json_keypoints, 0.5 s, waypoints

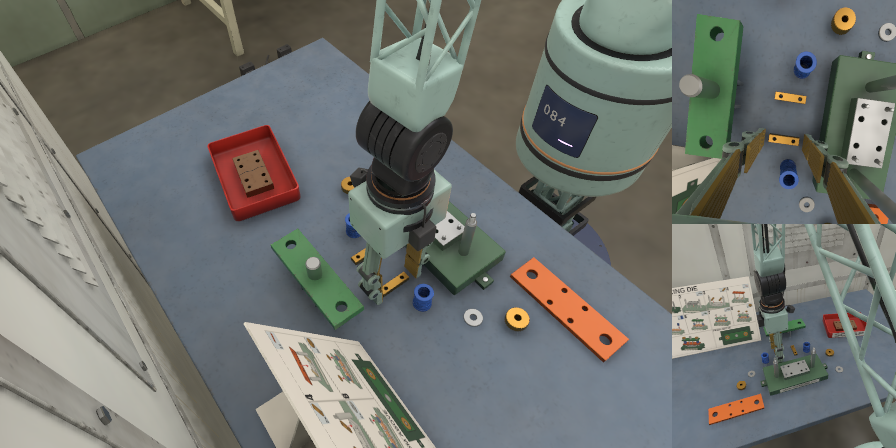R 629 59 29, 0 0 -100, -100 1 0, 73. Base. Camera 929 376 790, -31 -50 -81, -81 59 -6
{"arm": {"points": [629.1, 59.1, 149.0, 675.5, 58.8, 28.9, 582.0, 59.3, 29.1]}, "base": [0.0, 0.0, 0.000]}

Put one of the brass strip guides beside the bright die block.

{"arm": {"points": [628.8, 58.9, 146.4, 661.3, 58.7, 26.4, 595.9, 59.1, 26.5]}, "base": [0.0, -0.2, -0.001]}
